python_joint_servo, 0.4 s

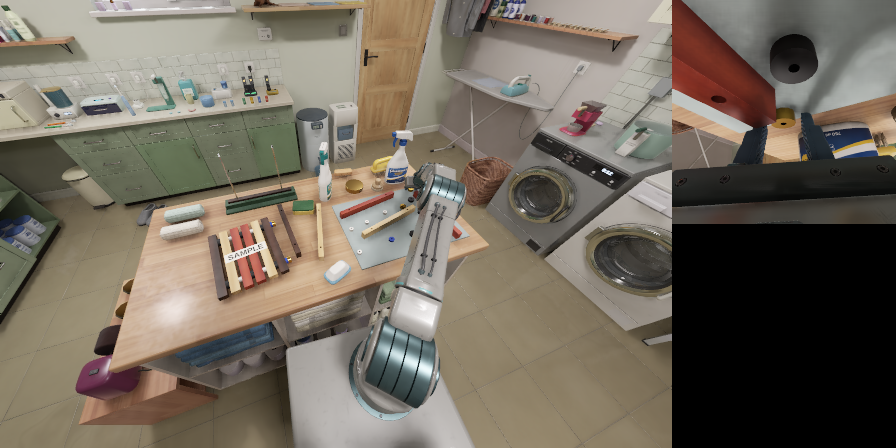R joints 39 72 9 49 13 25 -32, 753 -440 26, 58 -16 -80, 28 96 1, 36. Torso joints 596. Base. Head -14 48. Camera 0 131 726, 65 -16 -74, -24 -97 0
arm.servo_j([0.680, 1.255, 0.150, 0.853, 0.220, 0.443, -0.559])
arm.gripper.move(0.036)
torso.move(0.596)
base.move(0.000, 0.000, 0.000)
head.move(-0.245, 0.838)

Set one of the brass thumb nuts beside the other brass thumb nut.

arm.servo_j([0.680, 1.252, 0.150, 0.854, 0.220, 0.445, -0.558])
arm.gripper.move(0.014)
